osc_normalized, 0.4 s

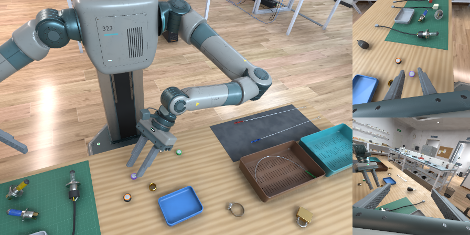R 571 -402 228, 68 71 -21, 73 -67 11, 128. L 557 -88 45, 22 -58 -79, -93 -37 0, 40. Camera 982 -162 706, -64 31 -70, 38 92 6

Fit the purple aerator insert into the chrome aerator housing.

[0.000, 0.000, 0.000, 0.000, 0.000, 0.000, -1.00, 0.024, -0.052, -0.103, 0.000, 0.000, 0.000, 0.37]
